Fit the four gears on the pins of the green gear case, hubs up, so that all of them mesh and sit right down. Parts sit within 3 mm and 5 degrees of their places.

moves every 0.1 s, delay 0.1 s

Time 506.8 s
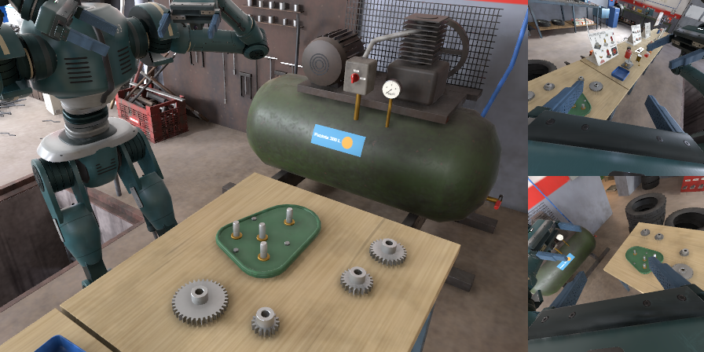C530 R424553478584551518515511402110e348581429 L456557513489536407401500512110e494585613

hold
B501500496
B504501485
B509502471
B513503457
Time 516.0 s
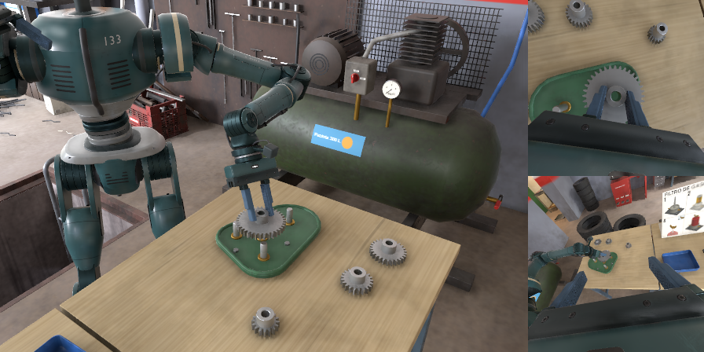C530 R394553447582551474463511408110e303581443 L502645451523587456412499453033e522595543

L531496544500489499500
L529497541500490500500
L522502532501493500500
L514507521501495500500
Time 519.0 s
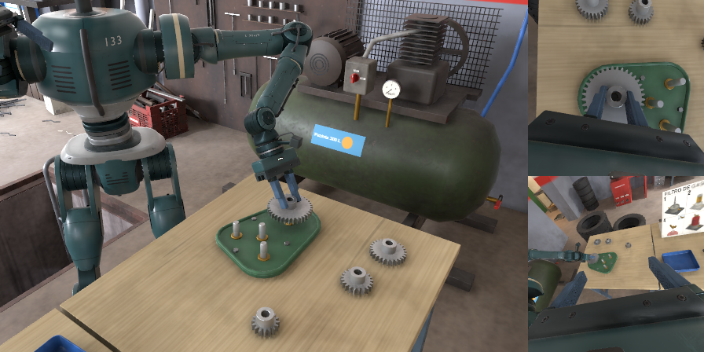C530 R395553447582551473463511408110e303581443 L520652475536585462423503436033e523570559

hold
hold
L499495499499500501500
L499493499499500502500
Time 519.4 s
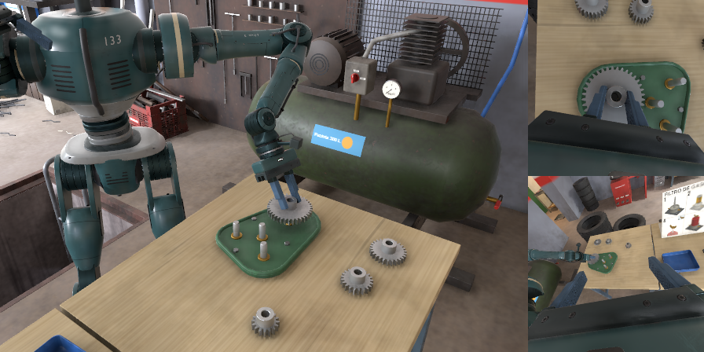C530 R394553447582551473463511408110e303581443 L520652475536585461424503436033e523571559

L499492500500500502500
L498492500500500502500
L499493501500500502500
L500494501500500502500
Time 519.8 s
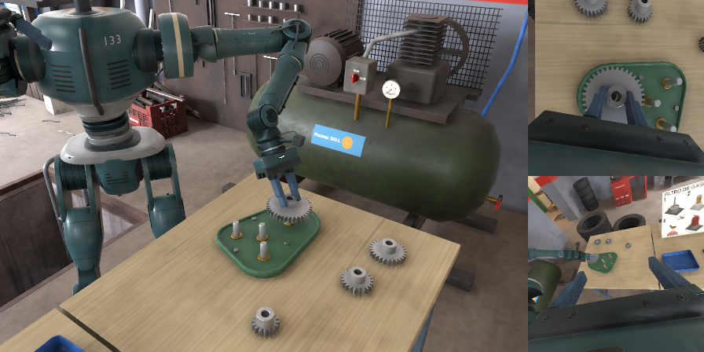C530 R394553447582551473463511408110e303581443 L520650474533586462424500436033e523569559

L500495501
hold
hold
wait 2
L499497501499500499500
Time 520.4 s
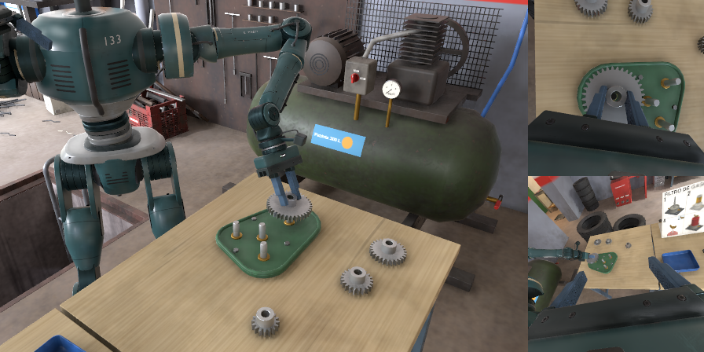C530 R394553447582551473463511408110e303581443 L520650475532587462424499436033e523568560

L499497501498500498500
L499497501498500498500
L500496501498500498500
L500497501498500499500
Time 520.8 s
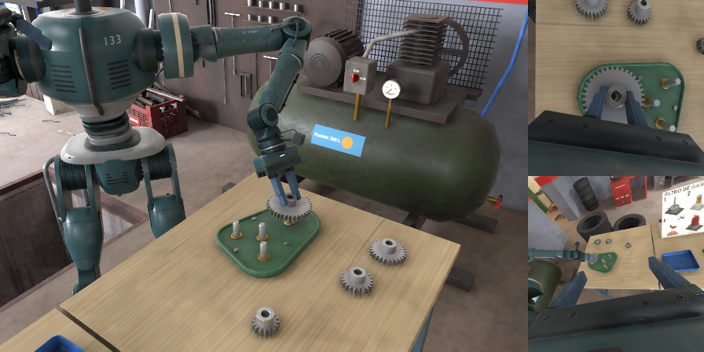C530 R394553447582551473463511408110e303581443 L520650475533586460424500436033e523567560

L499498501498501499500
L499499501498500498500
L499500501
L499503501
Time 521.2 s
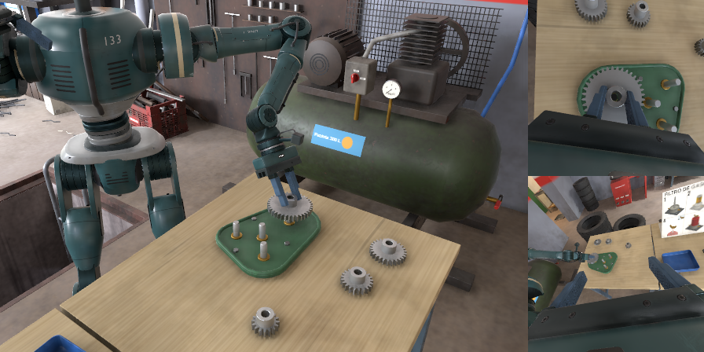C530 R394553447582551473463511408110e303581443 L520650475535583458423500436033e523567560

L499508501
L499513501
L499513501
L499511501
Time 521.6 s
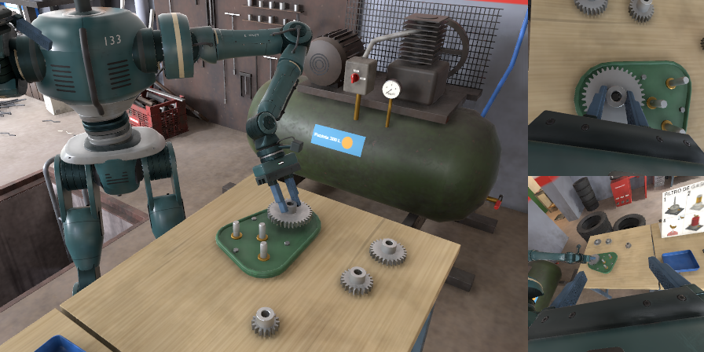C530 R394553447582551473463511408110e303581443 L520656475535584458423500436033e523570559

L499509500
L499507500
L499503501
L499501501
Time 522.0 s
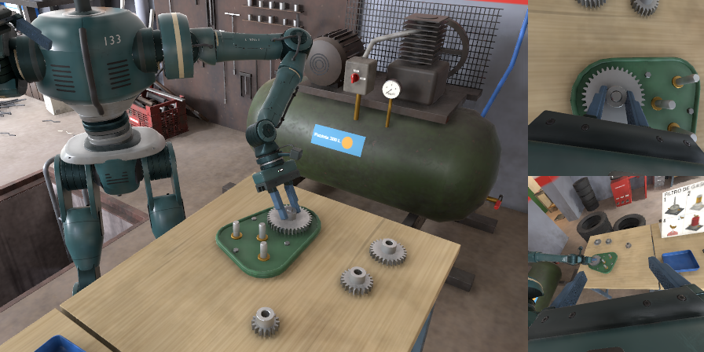C530 R394553447582551473463511408110e303581443 L520660475536583458423500436033e524575558

hold
hold
L499503500500500501516
hold
hold
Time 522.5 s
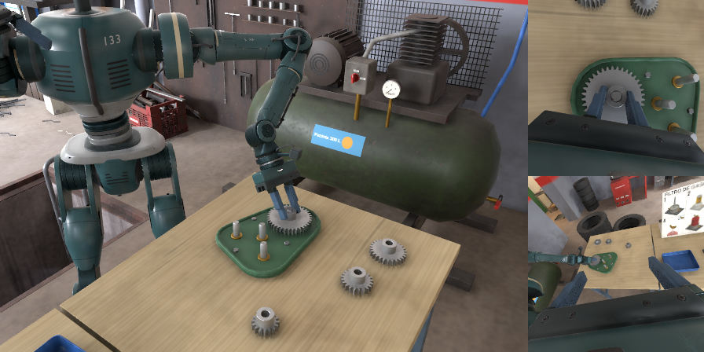C530 R394553447582551473463511408110e303581443 L520660475536583457423500436037e524575558

L502504501501500501500
L502504502
hold
hold
hold
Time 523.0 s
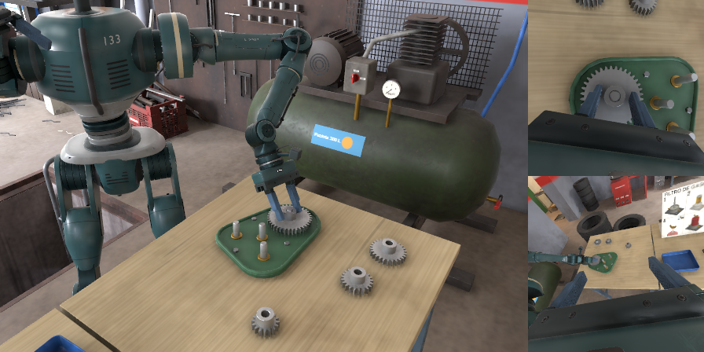C530 R394553447582551473463511408110e303581443 L520660475535583457423500436048e524575558

L502497502
L504490501501498501500
L509477496500497501500
L517471492500496500513
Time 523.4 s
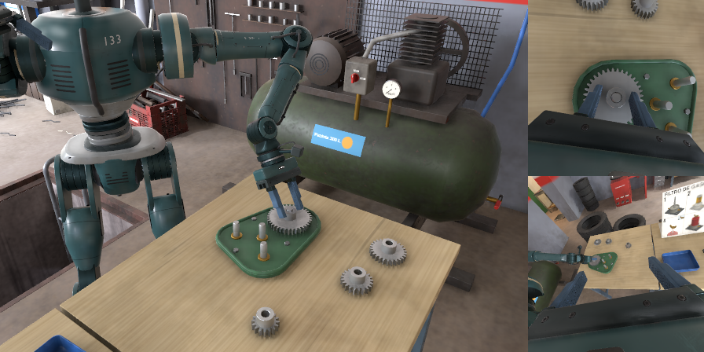C530 R394553447582551473463511408110e303581443 L521657475535584458424499435049e523573558

L531478485500496500500
L542489479501495500500
L546497476501495501500
L547499476500495500500
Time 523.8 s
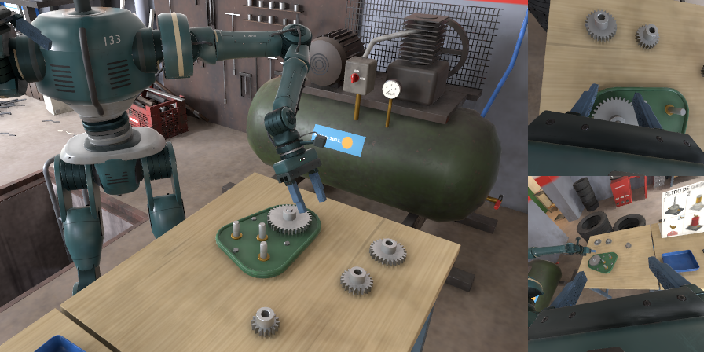C530 R394553447582551473463511408110e303581443 L536649467538584462429500429062e524572558

L547499476500495500500
L548499476500495500500
L548500476500495499500
L547500477501494499500
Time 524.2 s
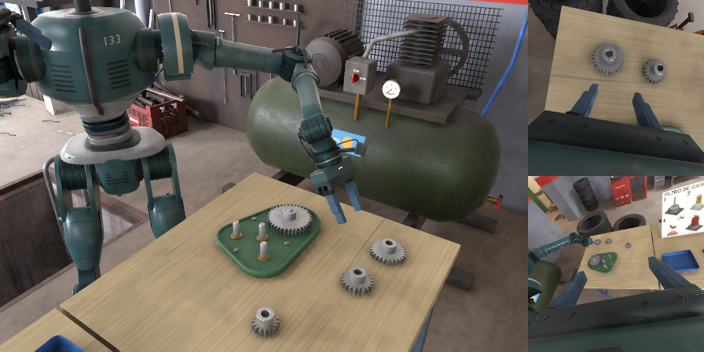C530 R394553447582551473463511408110e303581443 L557649457539585465435499424062e524585551

L544500478501495499500
L540502479500496499500
L527508487500497499500
L513513494500498499500
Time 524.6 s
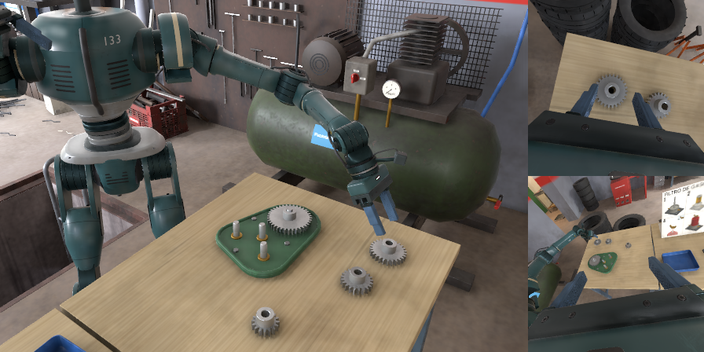C530 R394553447582551473463511408110e303581443 L573650449541586468439499420062e521596535

L505512498
L502509499
L501505500
L500502500
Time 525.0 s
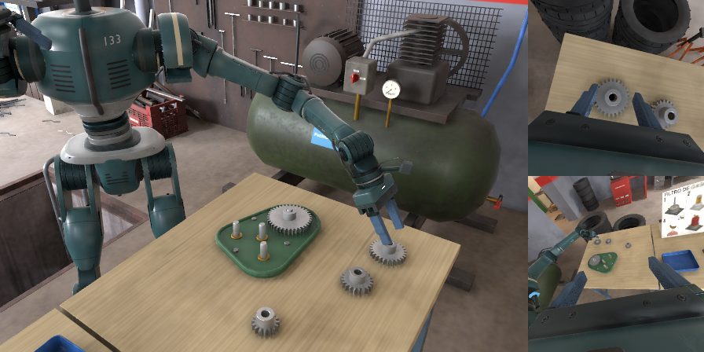C530 R394553447582551473463511408110e303581443 L576655448542585469441500420062e520599531

hold
hold
L499504501
L499509502500500500487
L499514501
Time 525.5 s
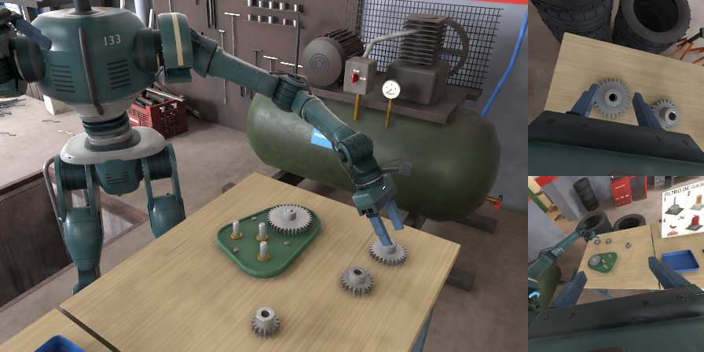C530 R394553447582551473463511408110e303581443 L576656448542585469441500419062e519599531

L499518501
L499516501
L500510500
L500505500
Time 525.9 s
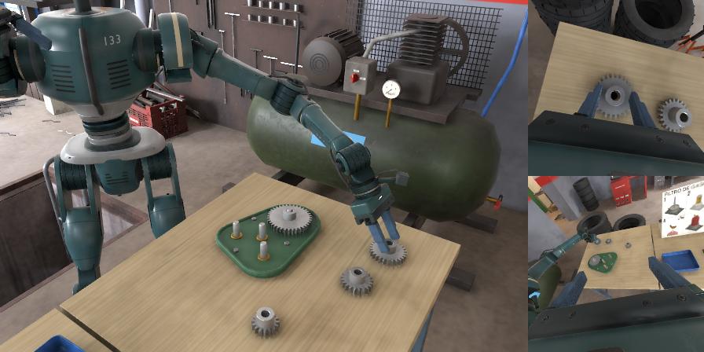C530 R394553447582551473463511408110e303581443 L576662448542585469441500420049e518601531

L500502500
hold
L500500500500500500460
L500500500500500500460
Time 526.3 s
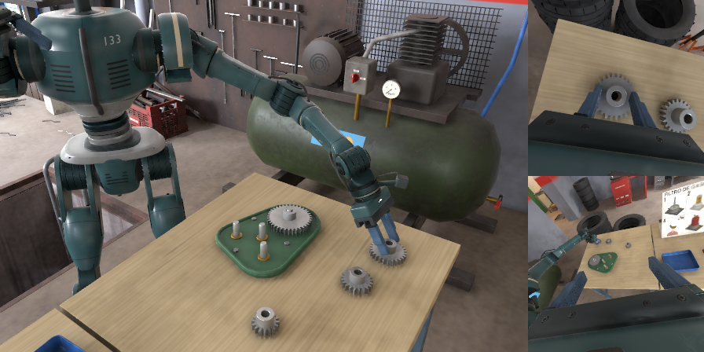C530 R394553447582551473463511408110e303581443 L576664448542585469441500419049e518602530

L500500500500500500460
L500500500500500500465
hold
hold
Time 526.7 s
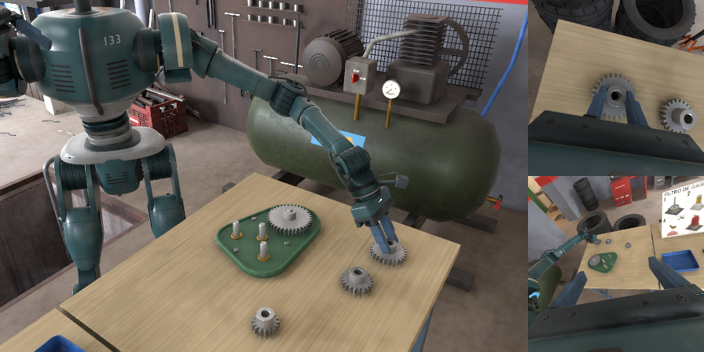C530 R394553447582551473463511408110e303581443 L576664448542585469441500420032e518602530

L500498500
L500491500
L499481500
L498467500
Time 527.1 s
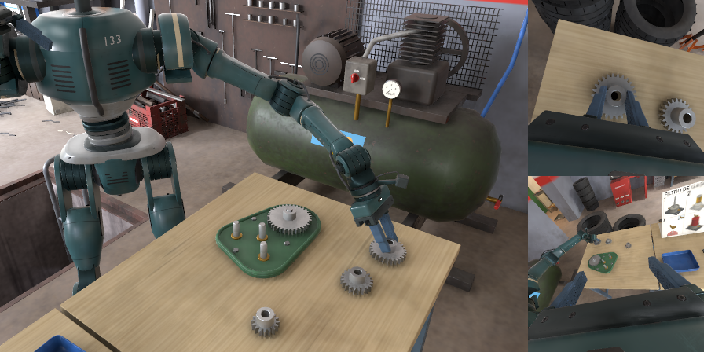C530 R394553447582551473463511408110e303581443 L576662449542586470441500419033e518602530

L495460501
L489465502
L486475503
L491487502
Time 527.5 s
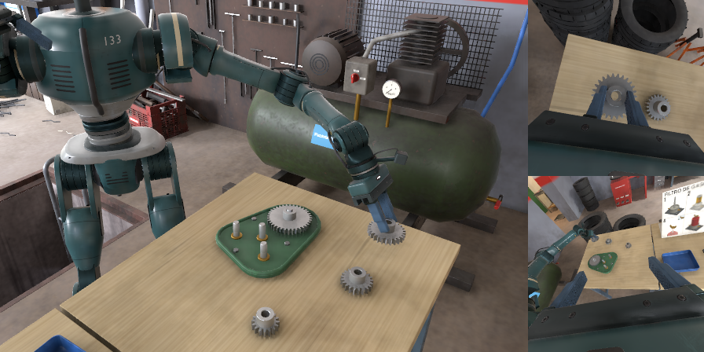C530 R394553447582551473463511408110e303581443 L572648449542585469441500419033e521596535

L497494501
hold
hold
L494498501
L486498502500501500500
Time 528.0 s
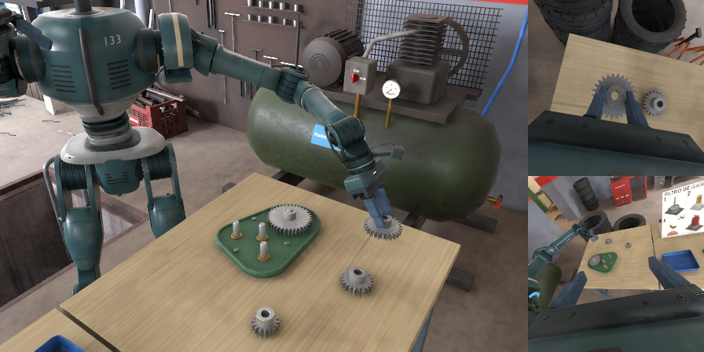C530 R394553447582551473463511408110e303581443 L571646449542585469441500419033e522595536

L474497504500503500500
L465496506500505500500
L456497507500506500500
L452497508500506500500
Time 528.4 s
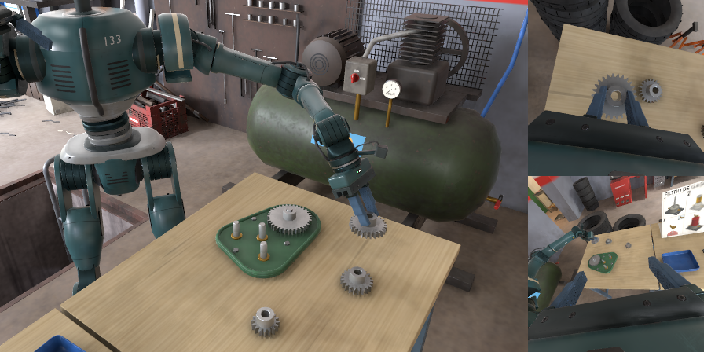C530 R394553447582551473463511408110e303581443 L563646450541585468438500421033e522593542

L450497508500506500500
L449496508500506500500
L450496508500506500500
L450497508500507501500
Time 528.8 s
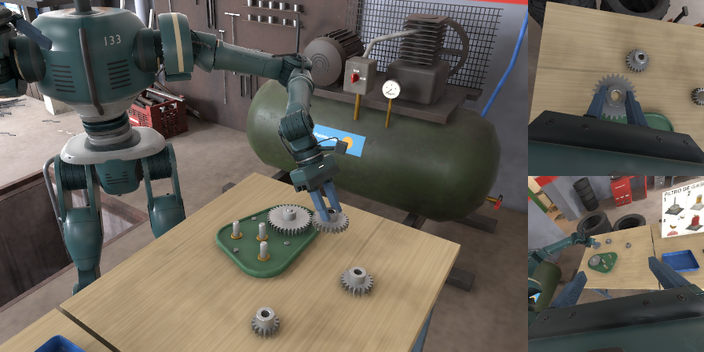C530 R394553447582551473463511408110e303581443 L539645454538585464431500428033e523588548

L450497509500507500500
L450497509500506500500
L451497507499506500500e499504496
L455498507499506500500e498506494
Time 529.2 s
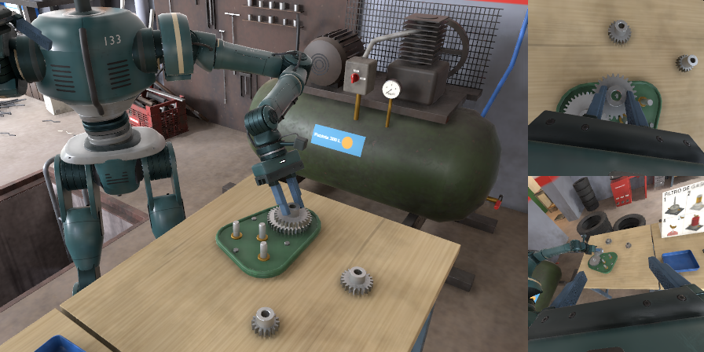C530 R394553447582551473463511408110e303581443 L518644457534585461424500435033e523588549

L468503505500504500500e498509495
L482509503500502500500
L492510501
L497508501500501501500
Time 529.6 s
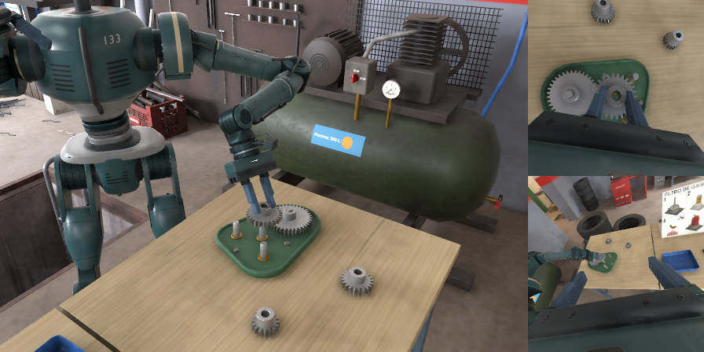C530 R394553447582551473463511408110e303581443 L503646459532585458420500440033e522592547

hold
L500499500
hold
hold
L500501500
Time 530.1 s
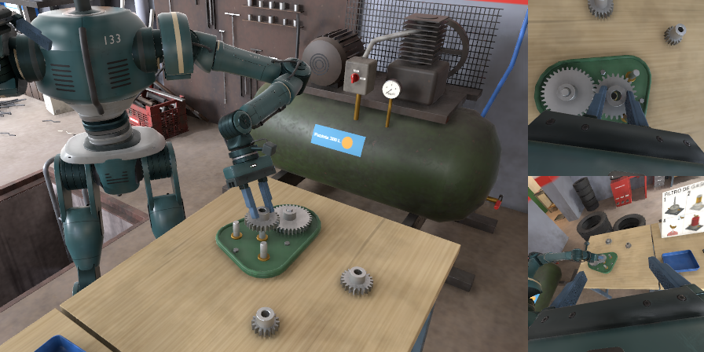C530 R394553447582551473463511408110e303581443 L503649459531586458420500441033e522592547

L500504500
L499508501
L499509501
L499511500
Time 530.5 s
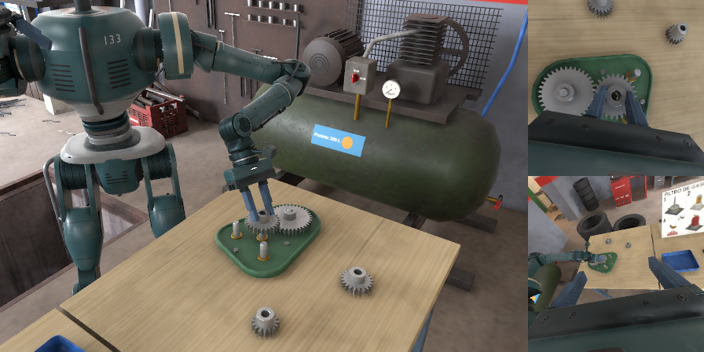C530 R394553447582551473463511408110e303581443 L503651459531585458420500440033e522593547

L499513500
L499512500
L500509500
L500508500
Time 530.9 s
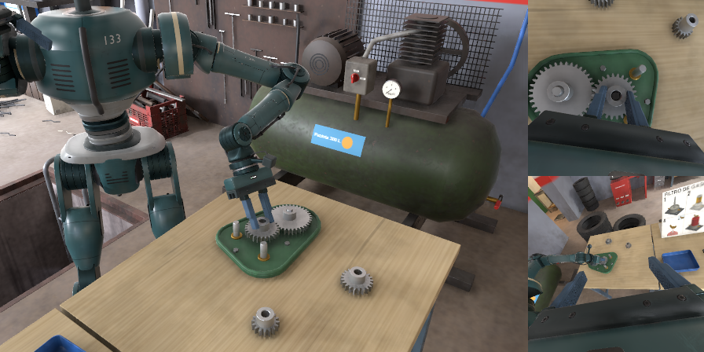C530 R394553447582551473463511408110e303581443 L503657459531586458420500440033e521596547

L500507500
L500504500
hold
hold
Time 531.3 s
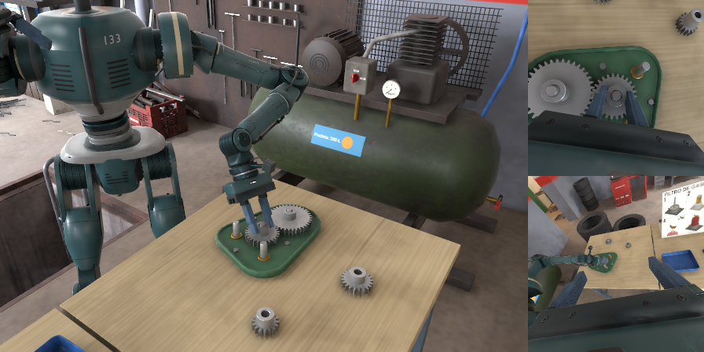C530 R394553447582551473463511408110e303581443 L503660459531585458420500441033e520597547

L500502499500500500516
hold
hold
hold
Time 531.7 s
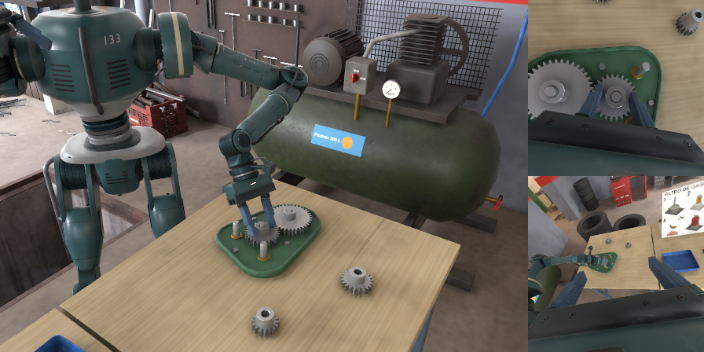C530 R394553447582551473463511408110e303581443 L503660459531585458420500441049e520598547

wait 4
L500501501
hold
hold
hold
L500495500
L502487499500499500500
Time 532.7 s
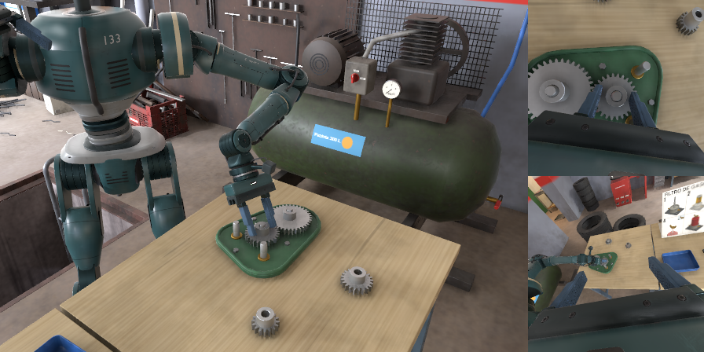C530 R394553447582551473463511408110e303581443 L503660459531585458420500441049e520598547

L509477494
L517472488500498500513
L529479479500498500500
L538490473500498500500
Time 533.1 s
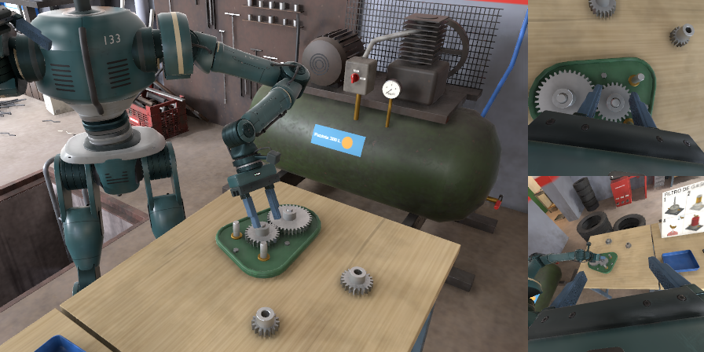C530 R394553447582551473463511408110e303581443 L507652457532585458421500439054e522594546

L541497470500498500500
L541498470499498499500
L543499470499498499500
L542500470
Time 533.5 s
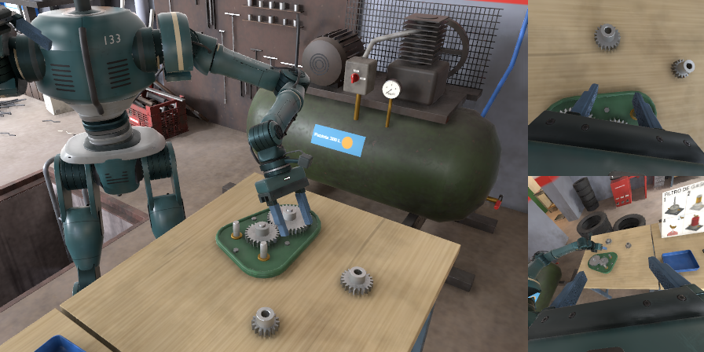C530 R394553447582551473463511408110e303581443 L524649444533585459423500437062e521597540

L543500469499498499500
L542499470499497499500
L540500472
L535503476500499499500
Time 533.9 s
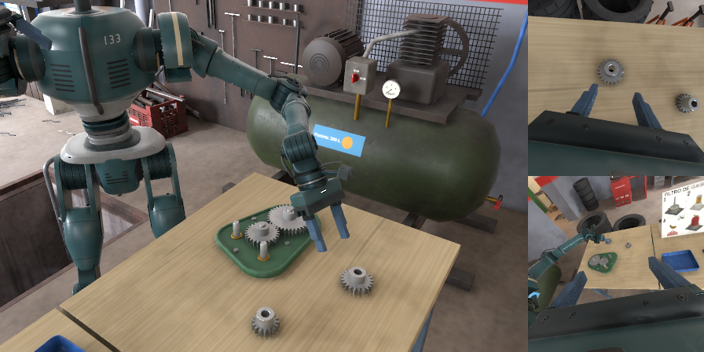C530 R394553447582551473463511408110e303581443 L543649431534585460425500434062e518601528

L523508483500499499500
L511513491
L504513497
L502509500
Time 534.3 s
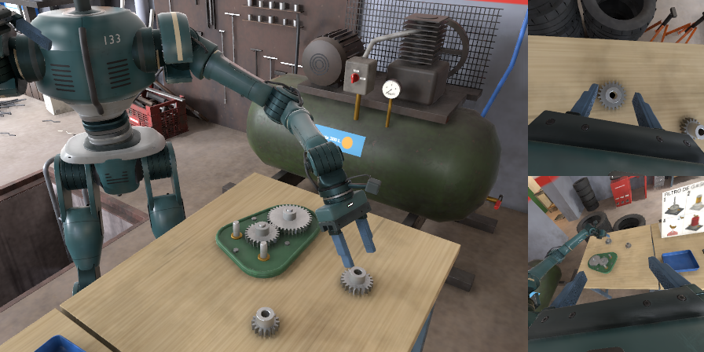C530 R394553447582551473463511408110e303581443 L553653424535585461425500433062e514603518

L500505500
hold
hold
hold
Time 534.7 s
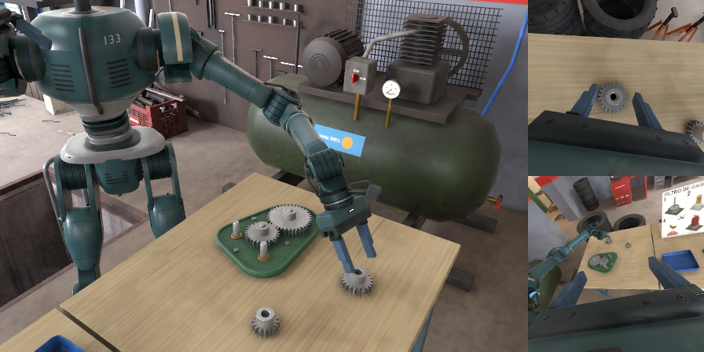C530 R394553447582551473463511408110e303581443 L553655424535585461425500433062e514603517

L500504500
L499509500500500500487
L499515500
L500517500
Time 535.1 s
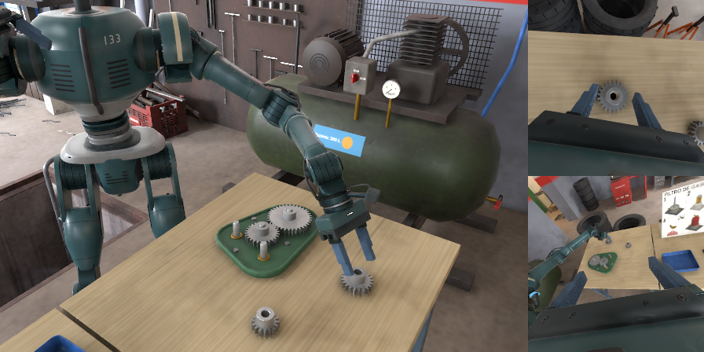C530 R394553447582551473463511408110e303581443 L553658424535585461425500433057e513604517

L500515500
L500511500
hold
hold
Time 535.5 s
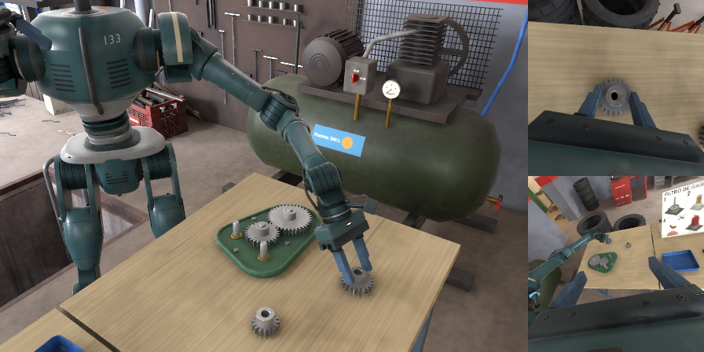C530 R394553447582551473463511408110e303581443 L553664424535585461425500433049e512606516

L500500500
L500500500500499500460
L500500500500499500460
L500500500500500500460
L500500500500500500464
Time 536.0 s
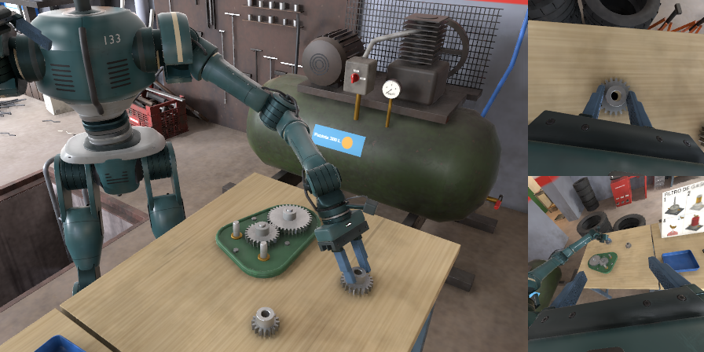C530 R394553447582551473463511408110e303581443 L553664424536585461426500433035e512606516

hold
hold
L500495500
L500487500
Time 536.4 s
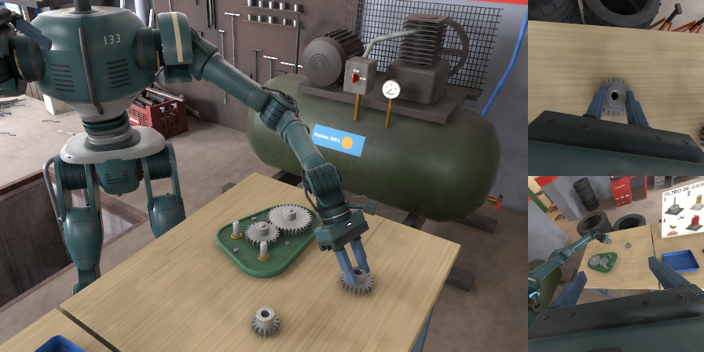C530 R394553447582551473463511408110e303581443 L553664424536585461426500433033e512606516

L499474500
L496464502
L492463503
L488470505
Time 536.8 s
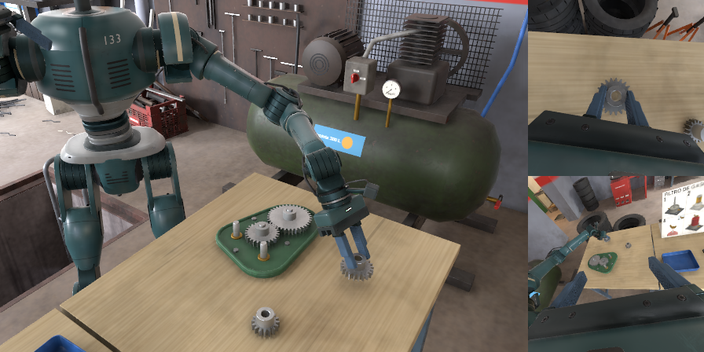C530 R394553447582551473463511408110e303581443 L552655424536585461426500433033e514603518

L489482504
L494492502
hold
hold
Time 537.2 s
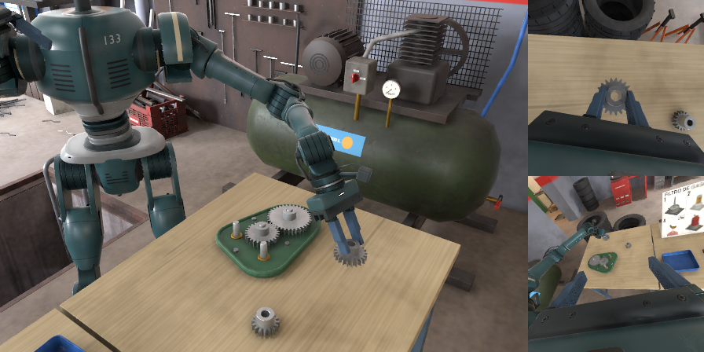C530 R394553447582551473463511408110e303581443 L548646426536585461426500433033e516601521

hold
L494498502
L486498505499501500500
L476497510500502500500
L466497513500502500500
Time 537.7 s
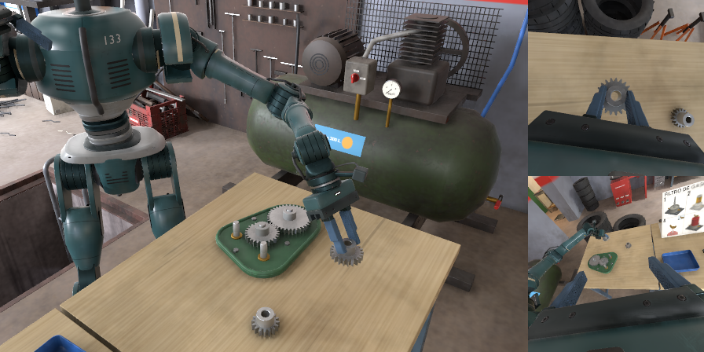C530 R394553447582551473463511408110e303581443 L546646426535585460426500433033e517601523

L458497516500502500500
L454497518500502500500
L452497518500502500500e504497512
L452497518500503500500
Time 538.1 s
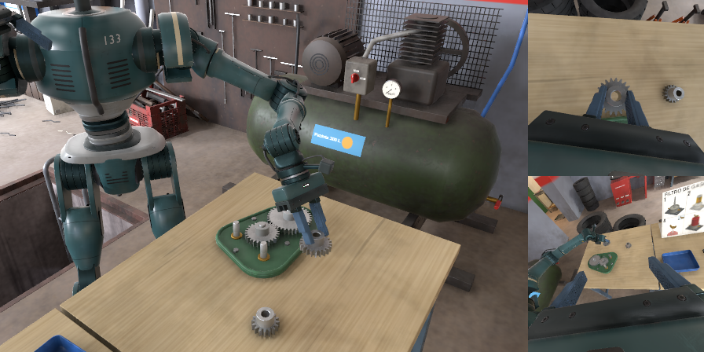C530 R394553447582551473463511408110e303581443 L529645433534585459424500435033e518601530

L454496517
L457498516500502500500
L468504512
L481509507501501501500
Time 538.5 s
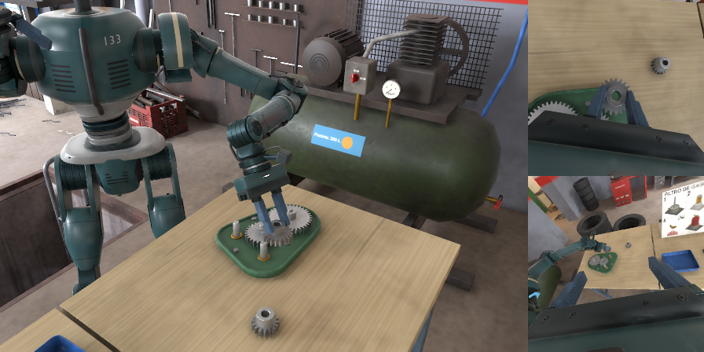C530 R394553447582551473463511408110e303581443 L509644440533584458421500438033e519601532

L491510503
L497508501
L500504500
hold
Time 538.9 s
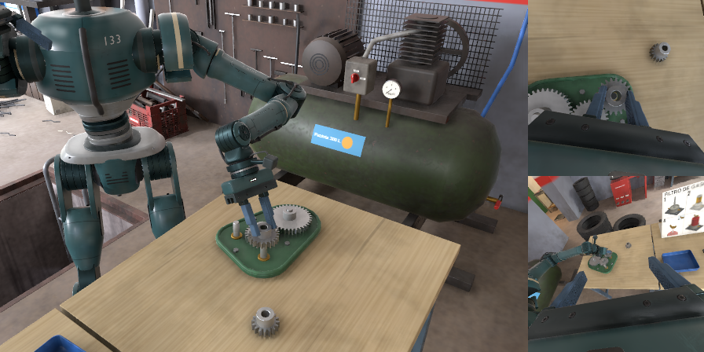C530 R394553447582551473463511408110e303581443 L504648442532585458421500439033e518604532

hold
hold
L500501500499501499500
L500505500
L499508501500501500500
